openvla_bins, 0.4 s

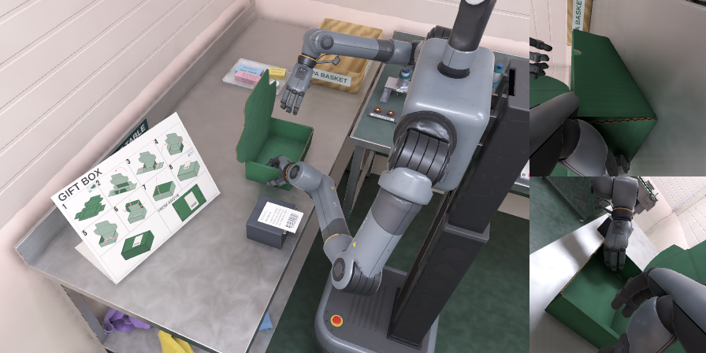R 109 -247 1521, -15 61 78, -40 68 -61, 50, tips 17 14 124, 27 80 125, 6 80 125, -16 80 121. L 21 10 1449, -65 39 65, -22 72 -65, 10, tips 14 -33 123, 24 -56 123, 6 -62 123, -14 -59 121. Base. Camera 1099, 0 -67 -74

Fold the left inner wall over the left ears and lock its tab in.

128 128 128 128 128 128 133 128 128 128 128 128 128 128 128 128 128 128 128 127 125 125 128 128 128 0 128 128 128 128 128 128 128 128 128 128 128 128 128 128 128
